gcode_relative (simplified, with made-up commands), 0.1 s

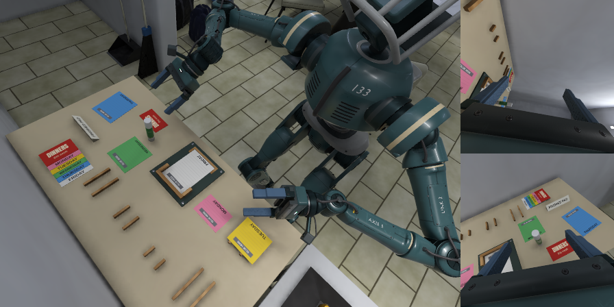R 518 -318 182, 76 -9 -65, -12 -99 0, 108. L 502 123 208, 85 -53 1, -1 0 100, 110. Base. Camera 749 238 797, -40 -37 -84, -81 57 13

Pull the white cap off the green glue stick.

T1 G91 G1 X3.4 Y1.1 Z-7.6 A0.0 B0.0 C0.0 S71.5
